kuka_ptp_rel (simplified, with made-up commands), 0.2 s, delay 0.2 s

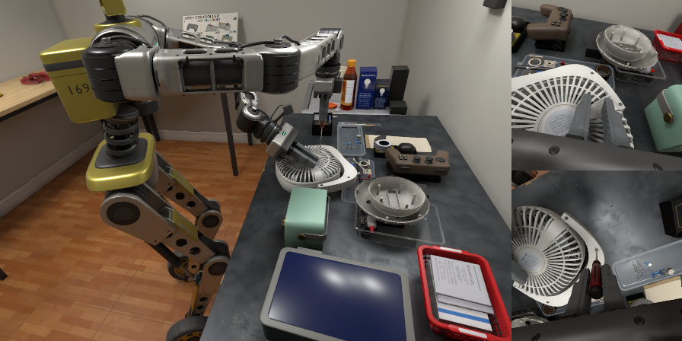R joints 85 13 -88 61 -93 89 -96, 543 -65 903, -3 0 -100, 58 82 -2, 14. L joints 73 -4 -111 87 7 -55 -86, 454 -196 840, 69 -52 -51, -61 -80 -1, 16. Torso joints 391. Base. Camera 184 -796 1271, 15 81 -57, 97 -24 -8

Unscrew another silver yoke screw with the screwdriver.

R: PTP_REL {A1 -0.13, A2 -0.10, A3 0.27, A4 -0.05, A5 -0.44, A6 0.40, A7 25.53}
R: GRIP(0.5)
